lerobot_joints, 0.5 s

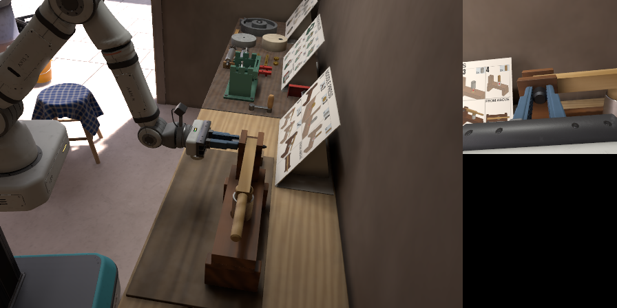R joints 6 36 127 8 -74 -2, 687 -92 240, 97 -23 1, -23 -97 -1, 21. Torso joints 512. Base. Camera 557 -912 812, 12 80 -59, 99 -10 7
{"j1.pos": 5.5, "j2.pos": 36.4, "j3.pos": 126.6, "j4.pos": 8.3, "j5.pos": -73.5, "j6.pos": -1.8, "grip.pos": 19, "t1.pos": 511.8, "forward.pos": 0.0, "left.pos": 0.0, "turn_left.pos": 0.0}

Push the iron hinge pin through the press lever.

{"j1.pos": 5.6, "j2.pos": 36.5, "j3.pos": 126.3, "j4.pos": 8.2, "j5.pos": -73.2, "j6.pos": -1.8, "grip.pos": 45, "t1.pos": 511.8, "forward.pos": 0.0, "left.pos": 0.0, "turn_left.pos": 0.0}
